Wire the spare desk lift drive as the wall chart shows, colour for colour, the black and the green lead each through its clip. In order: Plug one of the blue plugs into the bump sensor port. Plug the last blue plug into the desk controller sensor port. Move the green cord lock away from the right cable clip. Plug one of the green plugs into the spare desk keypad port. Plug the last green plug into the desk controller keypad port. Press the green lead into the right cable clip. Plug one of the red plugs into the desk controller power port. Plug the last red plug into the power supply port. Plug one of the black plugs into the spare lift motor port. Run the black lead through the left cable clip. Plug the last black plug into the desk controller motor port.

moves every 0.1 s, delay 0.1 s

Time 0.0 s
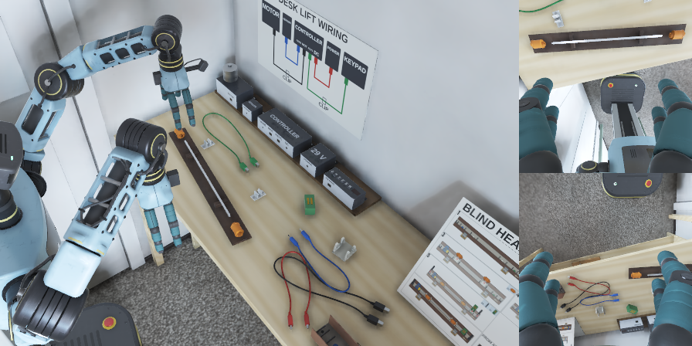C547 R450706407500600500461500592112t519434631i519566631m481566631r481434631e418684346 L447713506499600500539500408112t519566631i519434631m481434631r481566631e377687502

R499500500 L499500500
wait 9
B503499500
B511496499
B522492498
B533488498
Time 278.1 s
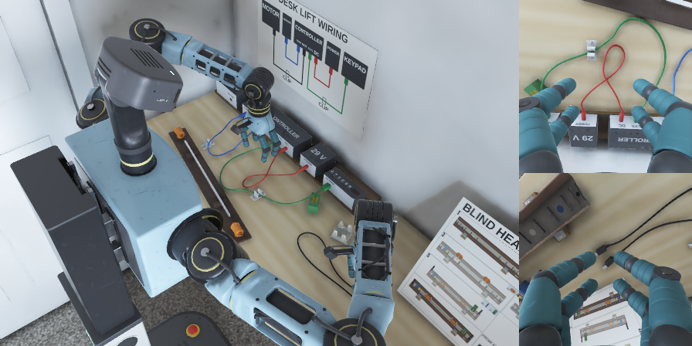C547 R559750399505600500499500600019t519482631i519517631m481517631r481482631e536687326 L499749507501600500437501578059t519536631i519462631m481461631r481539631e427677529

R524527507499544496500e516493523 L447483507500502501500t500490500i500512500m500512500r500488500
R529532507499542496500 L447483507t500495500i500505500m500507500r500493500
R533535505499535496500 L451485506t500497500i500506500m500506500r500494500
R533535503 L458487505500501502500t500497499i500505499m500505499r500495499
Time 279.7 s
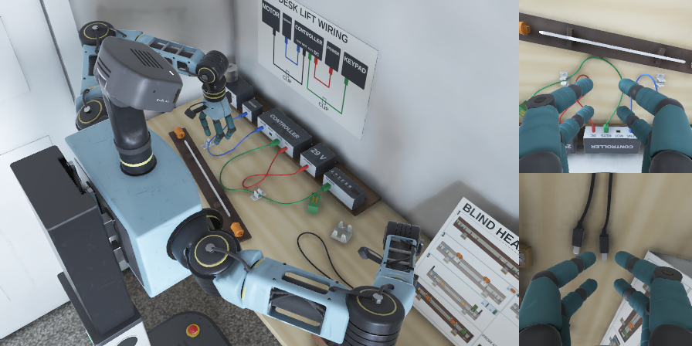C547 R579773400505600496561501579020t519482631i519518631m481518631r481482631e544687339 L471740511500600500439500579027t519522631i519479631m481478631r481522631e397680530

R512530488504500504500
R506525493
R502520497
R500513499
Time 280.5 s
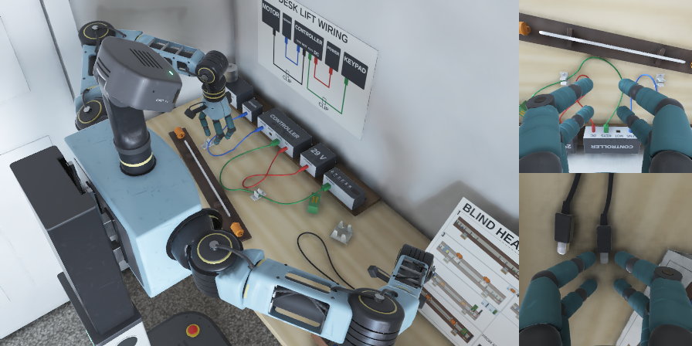C547 R583785396500600500562500579019t519482631i519518631m481518631r481482631e545692341 L471740511500600500439500579027t519522631i519479631m481478631r481522631e397680530

Rt500504500i500496500m500496500r500504500
hold
Rt500504500i500496500m500495500
Rt500504500i500495500m500495500r500504500
Rt500504500m500495500r500504500
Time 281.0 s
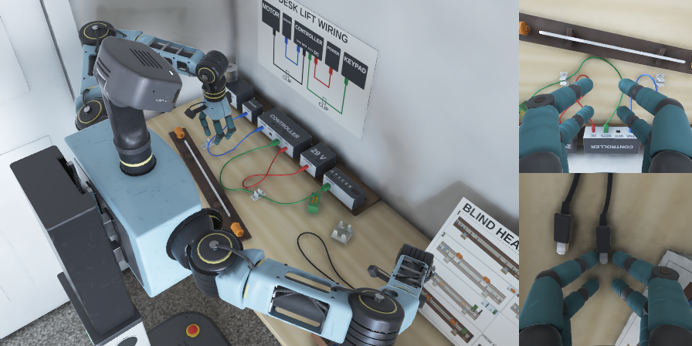C547 R583785397500600500562500579013t519486631i519515631m481515631r481485631e545692341 L471740511500600500439500579027t519522631i519479631m481478631r481522631e398680530

Rt500504500i500495500m500495500r500504500
Rt500504500i500495500m500495500r500504500
Rt500504500m500495500r500504500
Rt500499500i500501500m500495500r500504500
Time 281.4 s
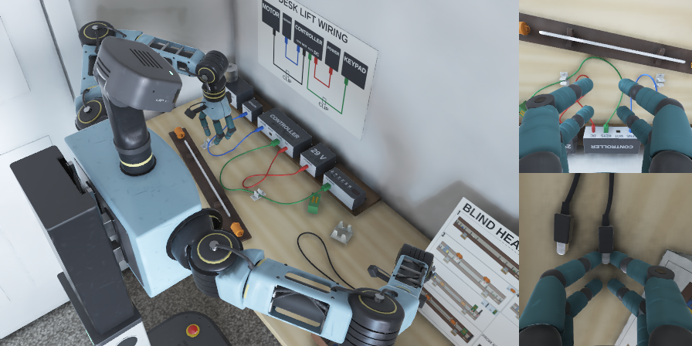C547 R583784397500600500561500579006t519490631i519512631m481509631r481489631e545692341 L471740511500600500439500579027t519522631i519479631m481478631r481522631e397680530

Rm500496500r500504500
Rr500505500
Rt500504499i500494498m500495498r500505498
Rt500514494i500480490m500481489r500519490
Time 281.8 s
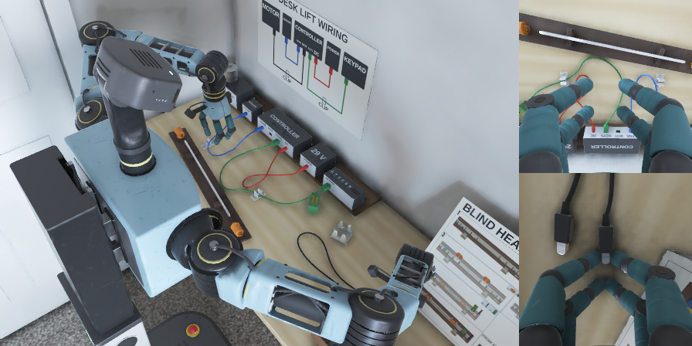C547 R583784397500600500562500579007t519489631i519512631m481506631r481492631e545692341 L471740511500600500439500579027t519522631i519479631m481478631r481522631e397680530

Rt500522488i500468480m500469478r500529479
Rt500523486i500466477m500467475r500532476
Rt500522487
Rm500468476r500531477
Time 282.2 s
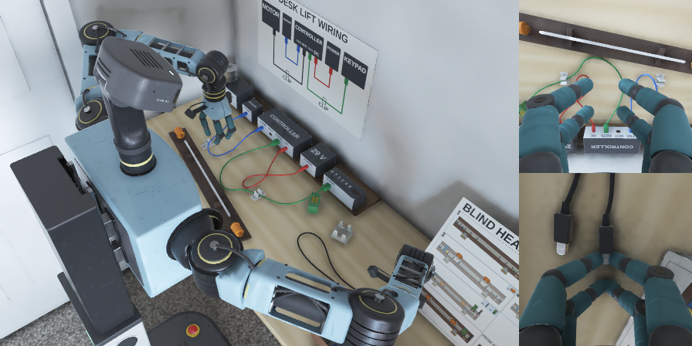C547 R583785396500600500561500579001t519492630i519509630m481504630r481495630e545692341 L471740511500600500439500579027t519522631i519479631m481478631r481522631e397680530

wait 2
R499495499
R499487499
R499472499
R499458499
R499447499
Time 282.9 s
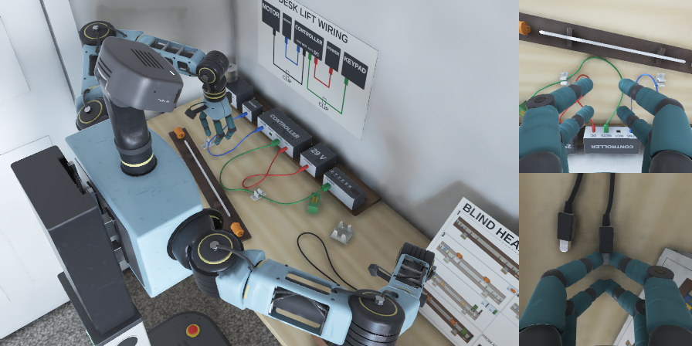C547 R583782396500600500561500579001t519492630i519510630m481504630r481495630e545691340 L471740511500600500439500579027t519522631i519479631m481478631r481522631e397680530

R498442500 L500499498499501499500
R497440502500499500500 L506494491497502497500e503495500
R495440505502498499500 L514489480494503494500e508492500
R489441511504494497500 L525482466491505490500
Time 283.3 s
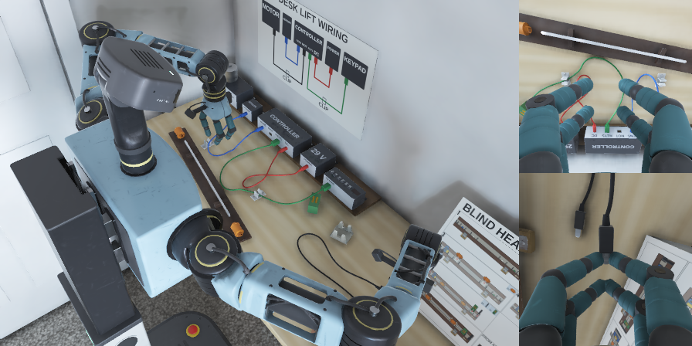C547 R583765396500600500561499579001t519492630i519510630m481504630r481495630e542688335 L472739510500600499440501580027t519522631i519479631m481478631r481522631e398679530

R482444518507491495500 L533477455488507487500
R473450528511485493500 L538472448485509485500
R466457537515481491500 L541471445483510484500
R460465544519478491500 L542470444482511484500
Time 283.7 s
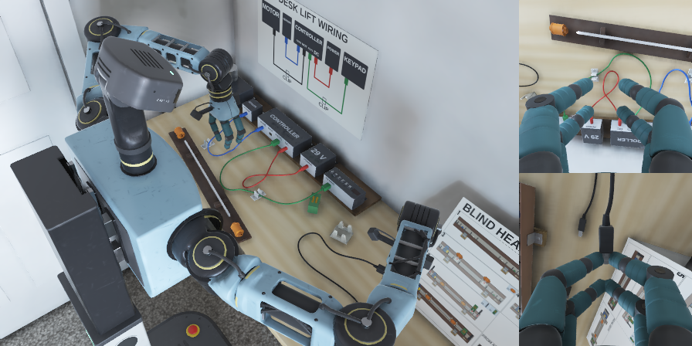C547 R579748401505600507554491583001t519492630i519510630m481504630r481495630e539686331 L481733498511599489446516583027t519522631i519479631m481478631r481522631e403676530

R457471548522475491500 L543470443482511484500e530492500
R455476550524474492500 L543470443482511484500e533492498
R455477551525473493500 L543470443481511484500
R455478552526473495500 L543471443481511485500
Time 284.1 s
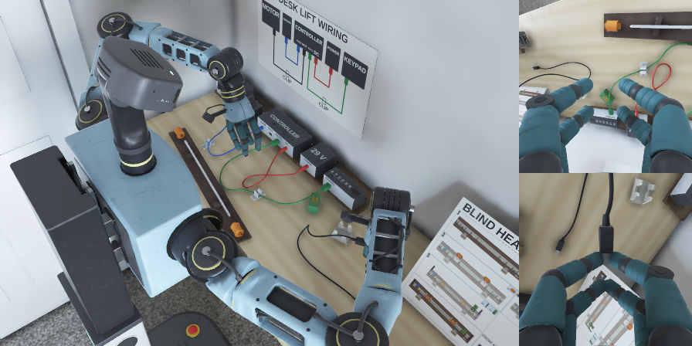C547 R567738416511595529531469590001t519492630i519510630m481504630r481495630e537686327 L495724481524592469460538583027t519522631i519479631m481478631r481522631e412673530

R455478553527473497500 L543472444480511486500
R456479553527473499500 L543479446482510487500
R458479552527473500500e507496511 L541489449485508489500
R463481546524476502500 L535505456489506492500
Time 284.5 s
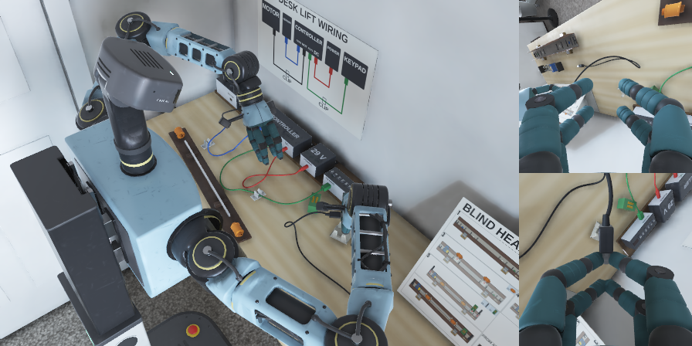C547 R554731433503583555504445583001t519492630i519510630m481504630r481495630e537686327 L509715463531580449476558578027t519522631i519479631m481478631r481522631e425673529

R470484537520480502500 L529516465
R480489524514487502500 L518517477
R488494513
hold
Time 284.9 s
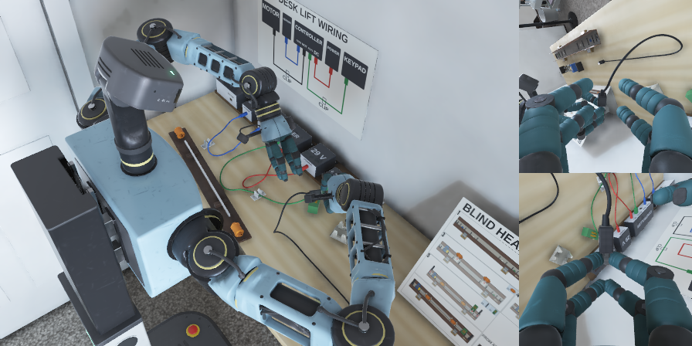C547 R543726445487569571487428568001t519492630i519510630m481504630r481495630e539685331 L519718451533573441484566573027t519522631i519479631m481478631r481522631e437676526

hold
R498499501 L499500500
hold
hold
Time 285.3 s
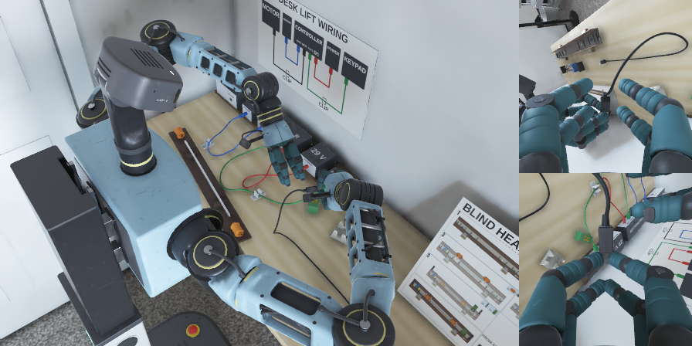C547 R542725447485567573486425565001t519492630i519510630m481504630r481495630e539685331 L520719450534573440484567573027t519522631i519479631m481478631r481522631e438676526

hold
R498499501
R497500501
hold
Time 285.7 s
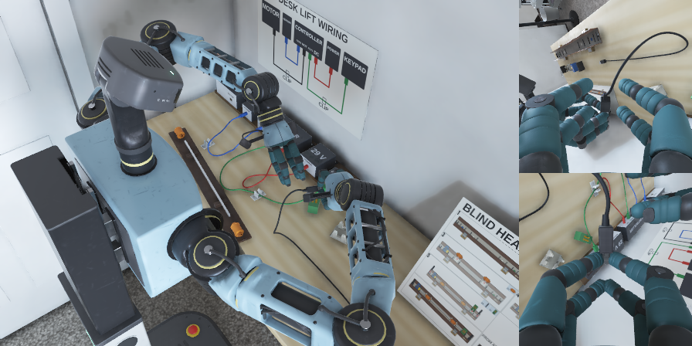C547 R542725447484567573486425565001t519492630i519510630m481504630r481495630e540685331 L520719450534573440484567573027t519522631i519479631m481478631r481522631e438677526

hold
hold
hold
hold
L505506496501500500500
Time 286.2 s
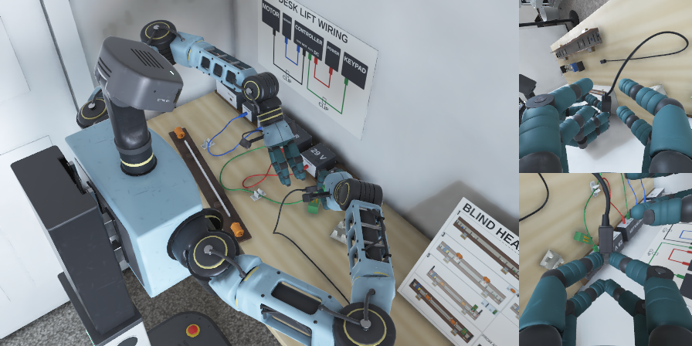C547 R542725447484567573486425565001t519492630i519510630m481504630r481495630e540685331 L520719450534573440484567573027t519522631i519479631m481478631r481522631e438677526

L512512493501501500500
R499499500 L515516490502501500500
L513516490
L510514490
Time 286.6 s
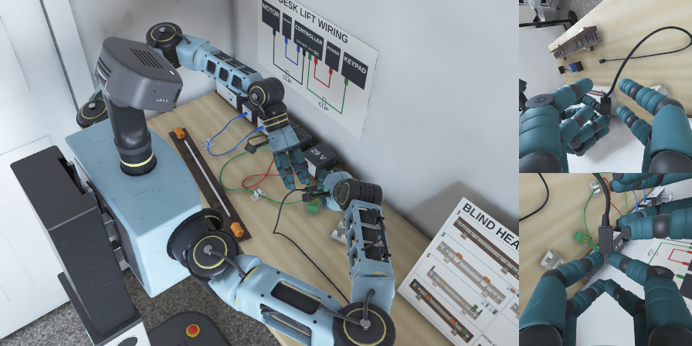C547 R542725447484567573486425565001t519492630i519510630m481504630r481495630e540685331 L524723448533573441485566573027t519522631i519479631m481478631r481522631e442677524

L507512491
L504508493
hold
hold
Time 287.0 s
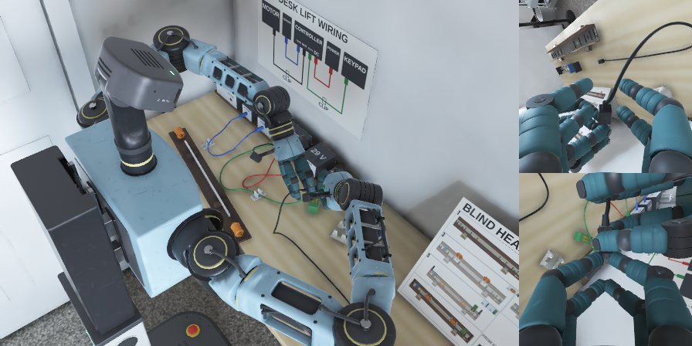C547 R542725447484567573486425565001t519492630i519510630m481504630r481495630e540685331 L526726445533574441485566574027t519522631i519479631m481478631r481522631e446678522

hold
hold
Lt500495500i500506500m500505500r500495500
hold
Lt500495500i500506500m500505500r500495500
